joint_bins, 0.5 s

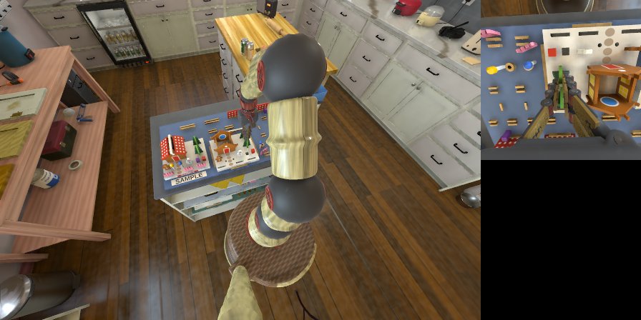R joints 29 2 34 101 0 45 -8, 450 -233 123, -3 1 -100, 35 94 0, 6. Torso joints 221. Base. Camera 27 148 836, 39 -31 -87, -62 -79 0

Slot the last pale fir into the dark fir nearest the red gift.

128 126 131 132 128 119 128 0 128 128 128 128
